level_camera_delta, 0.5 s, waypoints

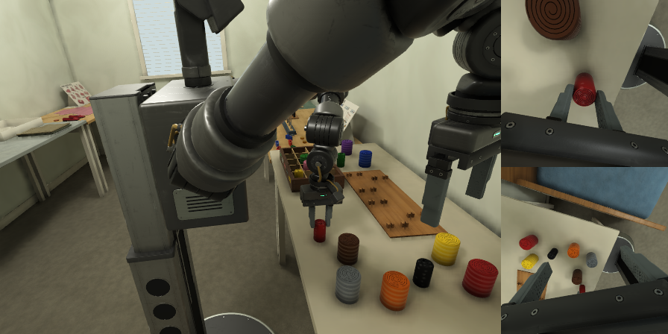R 277 229 348, 0 100 0, -86 0 -52, 110. L 174 507 704, 0 100 0, -100 0 -4, 35. Base. Camera 571, -3 41 91, 100 7 0

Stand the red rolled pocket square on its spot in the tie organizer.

L500455513500499500496 B500500500
